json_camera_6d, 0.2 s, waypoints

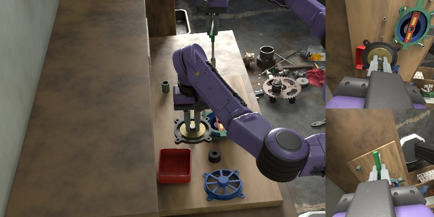R 162 -253 1540, 7 78 62, 98 6 -19, 11. L 82 47 1311, 6 78 62, 100 -4 -5, 15. Base. Camera 982, -7 -78 -62
{"right": {"position": [0.162, -0.253, 1.540], "rotation": [0.185, -0.619, 0.764, 0.980, 0.057, -0.191], "gripper": 0.011}, "left": {"position": [0.082, 0.047, 1.311], "rotation": [0.016, -0.621, 0.784, 0.998, -0.039, -0.051], "gripper": 0.015}, "base": [0.000, 0.000, 0.000]}

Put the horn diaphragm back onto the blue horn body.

{"right": {"position": [0.163, -0.253, 1.540], "rotation": [0.184, -0.619, 0.764, 0.980, 0.058, -0.190], "gripper": 0.000}, "left": {"position": [0.152, -0.007, 1.370], "rotation": [-0.029, -0.615, 0.788, 0.997, -0.073, -0.020], "gripper": 0.000}, "base": [0.000, 0.000, 0.000]}
